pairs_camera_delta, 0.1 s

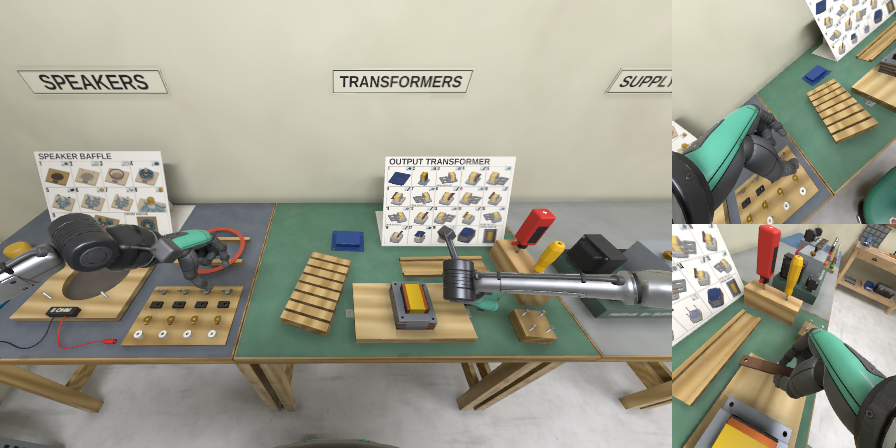R 308 167 616, -3 46 89, 100 -6 6, 5, tips 15 33 124, 15 61 125, 7 45 63, -10 43 56, -22 42 51. L -245 100 510, 17 75 64, -26 66 -71, 26, tips 15 -18 125, 15 -75 126, 6 -43 74, -10 -40 66, -22 -39 60. Base. Head 0 42. Camera 649, 0 -74 -68

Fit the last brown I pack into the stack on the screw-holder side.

R: position x=-36 y=+23 z=-30 rotation rx=+1.0 ry=+1.5 rz=+1.4 grip=-5 thumb thumb_x=+2 thumb_y=+19 thumb_z=-7 index index_x=+3 index_y=-18 index_z=-7 middle middle_x=+0 middle_y=+0 middle_z=+0 ring ring_x=-1 ring_y=+0 ring_z=+0 little little_x=+1 little_y=-1 little_z=+1 | L: position x=+0 y=+0 z=+0 grip=-1 thumb thumb_x=+0 thumb_y=+0 thumb_z=+0 index index_x=+0 index_y=+0 index_z=+0 middle middle_x=+0 middle_y=+0 middle_z=+0 ring ring_x=+0 ring_y=+0 ring_z=+0 little little_x=+0 little_y=+0 little_z=+0 | base forward=+0 left=+0 turn_left=+0.0
